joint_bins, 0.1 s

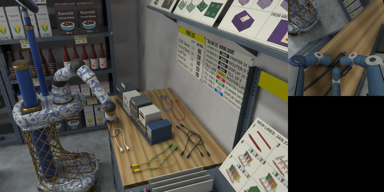R joints 68 53 12 94 20 64 -88, 353 -275 859, 16 61 -77, 93 16 32, 19, tips 0 -18 132, 15 9 132, -14 9 132. Torso joints 565. Base. Camera -1 -1678 1790, 36 81 -46, 91 -41 -2

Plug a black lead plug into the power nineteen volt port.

128 128 128 128 128 128 128 36 128 128 128 128 128 128 127 128 129 128 128 128 128
